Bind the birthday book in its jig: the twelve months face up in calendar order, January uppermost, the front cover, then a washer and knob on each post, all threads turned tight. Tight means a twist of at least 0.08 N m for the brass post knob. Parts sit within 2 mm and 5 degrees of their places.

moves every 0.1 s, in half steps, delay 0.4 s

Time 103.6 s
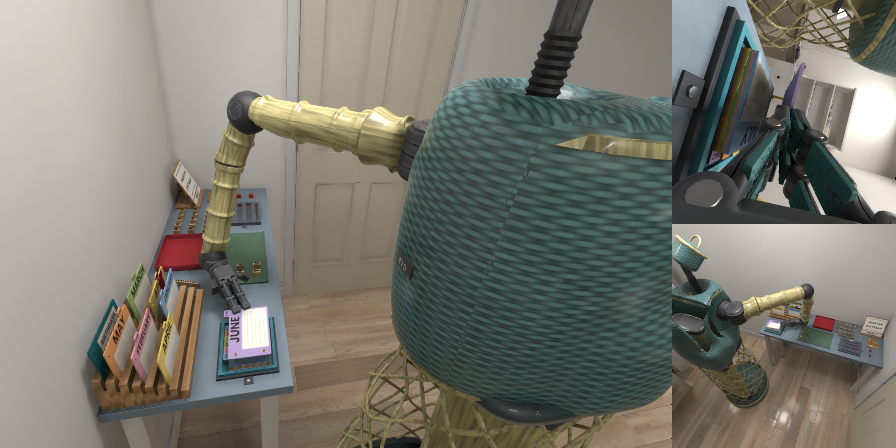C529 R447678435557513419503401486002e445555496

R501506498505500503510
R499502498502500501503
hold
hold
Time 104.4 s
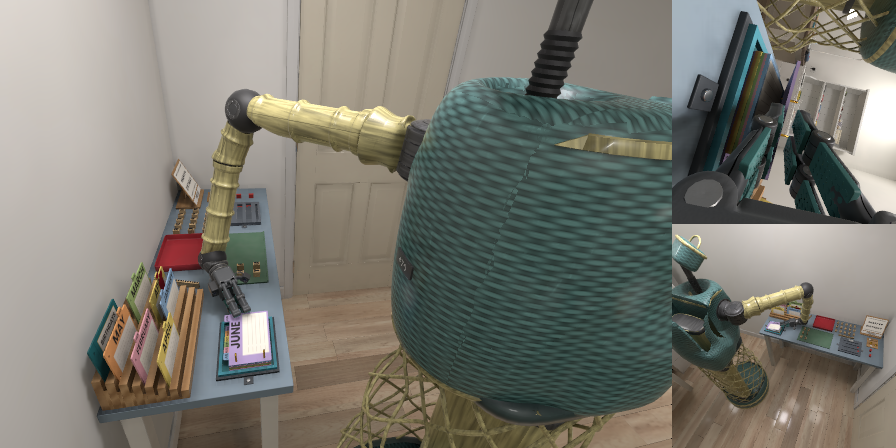C529 R447681434557519420505402480008e444554495

hold
hold
hold
R500500500
hold
R499500498
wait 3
Re504502507
Re515506523
Re522510535
Re522510533
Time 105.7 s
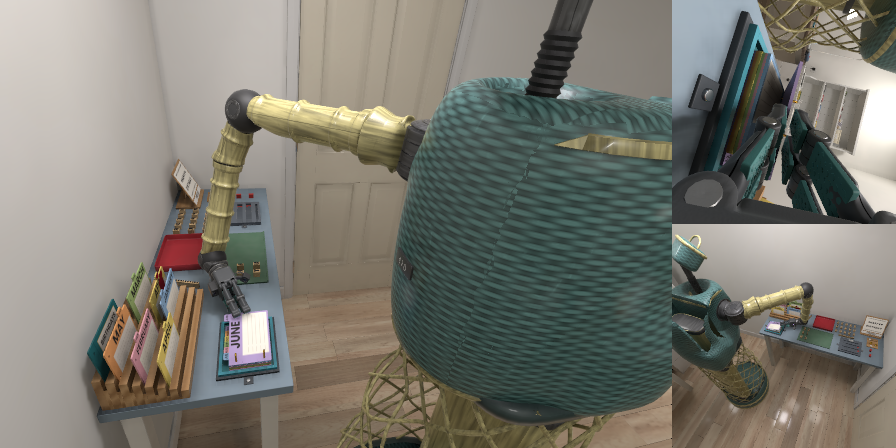C529 R447681435557519420505402480008e444554495

R497500505
R493496510
R486492518502500499500
R484486525504500501500
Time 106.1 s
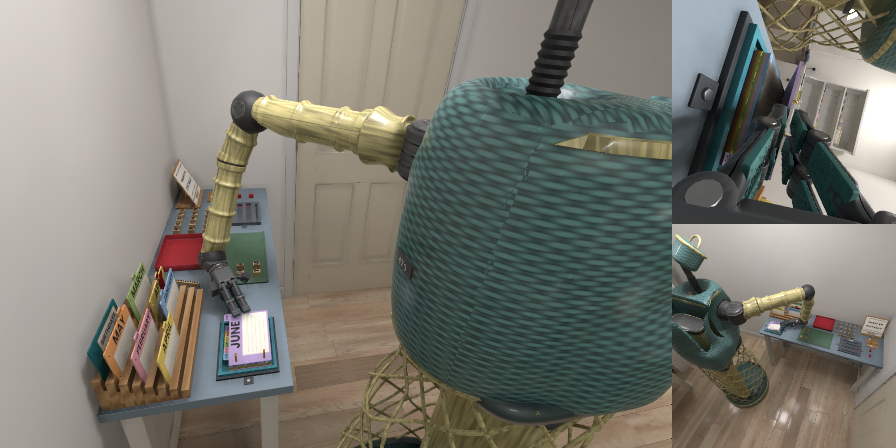C529 R447681434557519420505402480008e447555499

R497472519516500504500e527454536
R514456504529498508500e542422553
R523446487533492514500e525404524
R524448475530482517500e502398485
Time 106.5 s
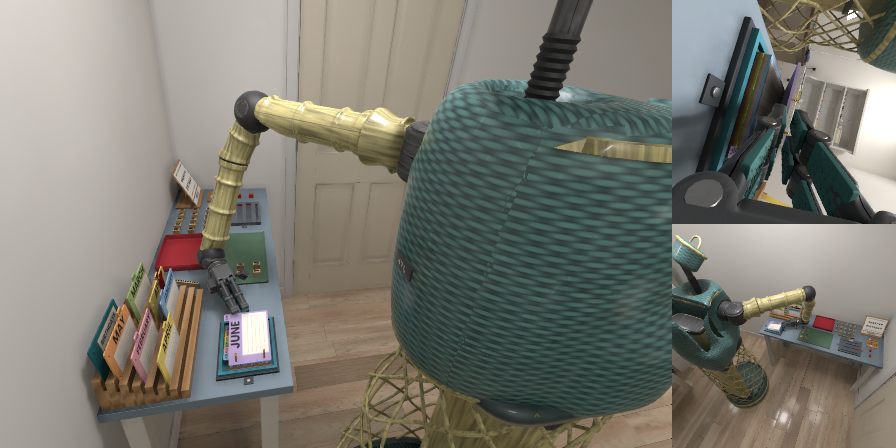C529 R445680438557520420504402479008e449555502

R518458466520470521500
R513470463508458523500
R510476462500448523500
R508482460494444524500
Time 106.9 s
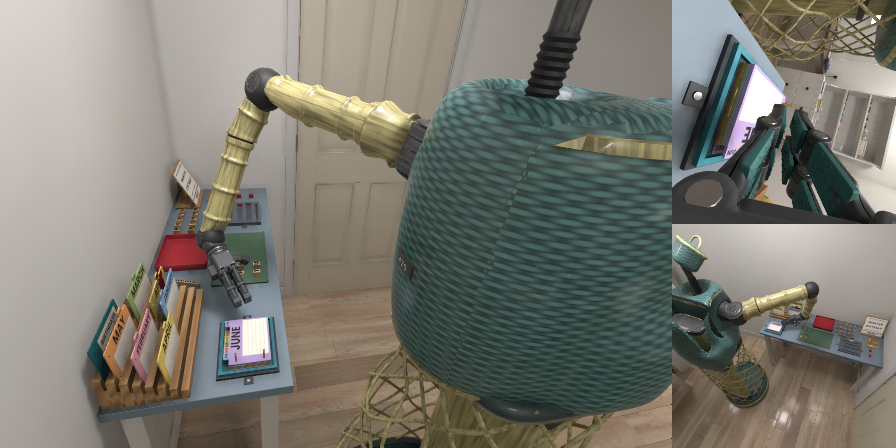C529 R448671438558539428513409461008e454541509

R505484457492442525500
R503482458494442524500
R504482455494442524500
R504482455492444525500
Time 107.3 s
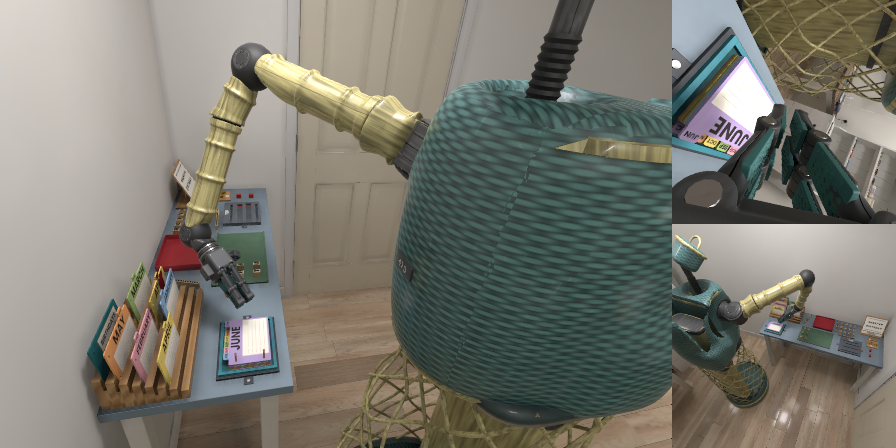C529 R450664431569554451541416465008e449526497

R505484457494446524500
R503484458497448526500
R500486454503450526500
R499486451509456526500
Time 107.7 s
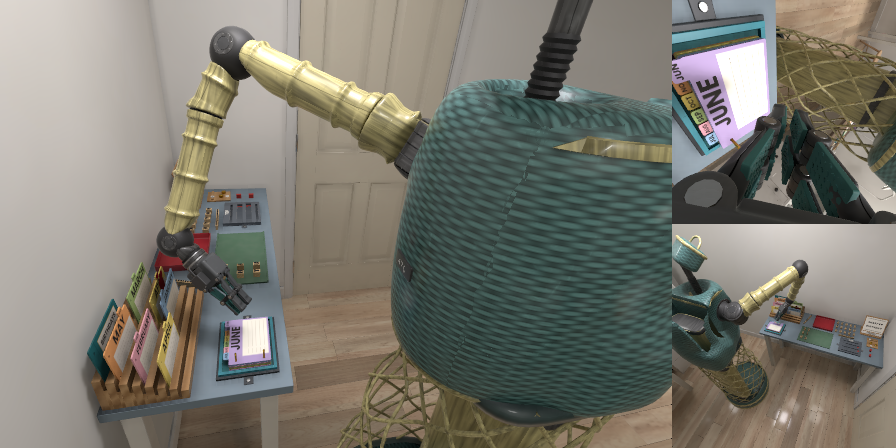C529 R451661421573565479565425493008e442517480

R499490446518462526500e497450370
R499492446524468527500e500464375
R497494445531474529500e504474366
R494494441538480531500e507484355
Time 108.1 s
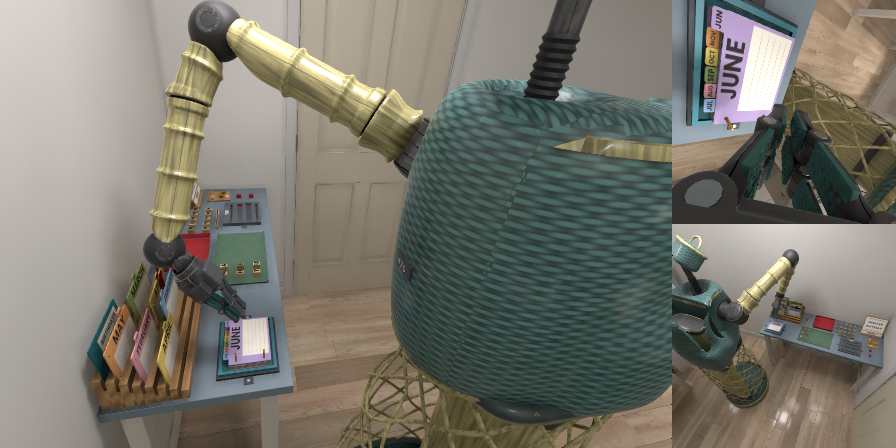C529 R451658412562578506576438522008e439506459

R492496434545486533500e509502348
R491498432547490535500e509522354
R493498431550492536500e506542367
R492498434550494536500e503560383
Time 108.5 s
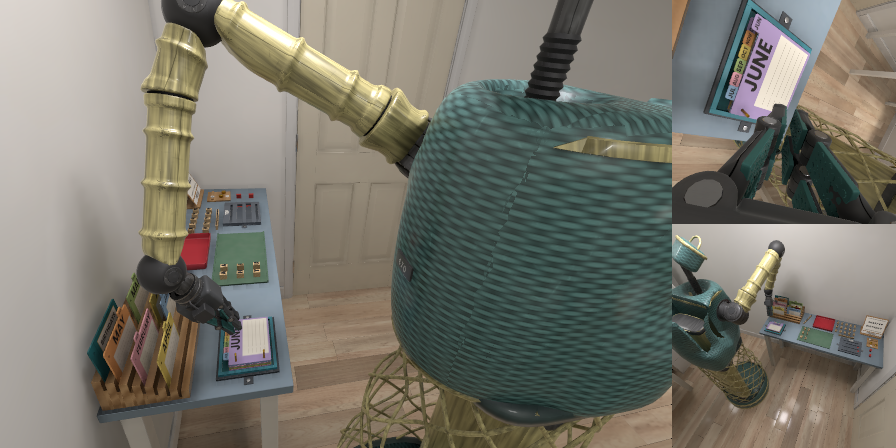C529 R450656400541585534581449528008e439497430

R490500436550494536500e501576398
R487500437548494537500e499586413
R478500444544494531500e501586423
R468500451539494527500e517568412
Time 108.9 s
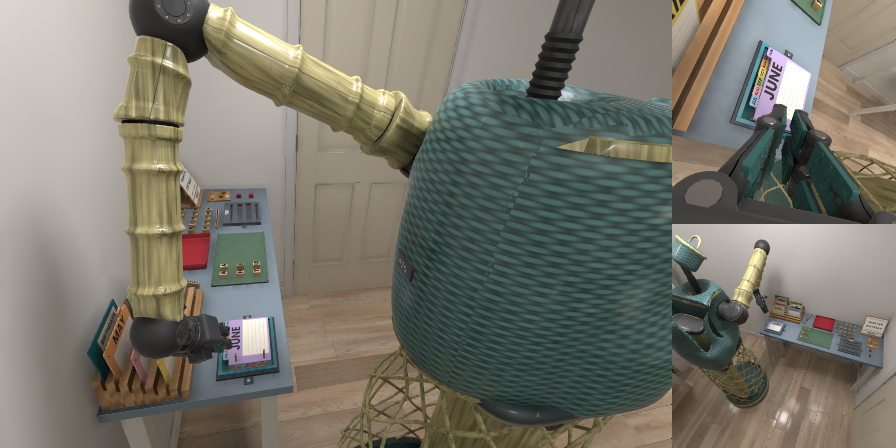C529 R448656385516574566591464519008e441501399

R456502460533492520500e526554414
R446502469527492515500e524544431
R430502480522492511500e515538456
R420504489516492506500e506536476
